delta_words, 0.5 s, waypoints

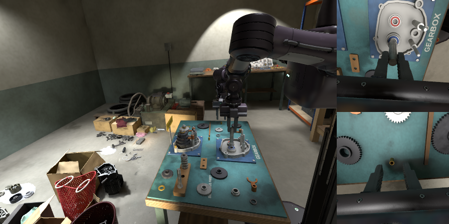R 308 461 1025, 0 100 -1, -97 0 25, 37. L 261 379 699, -1 100 -1, 97 0 -25, 16. Base. Camera 508, -4 35 94, 99 10 0

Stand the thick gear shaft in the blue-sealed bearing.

R near 1 tipaway 0 L right 1 tipaway 0 close 7 B500500500
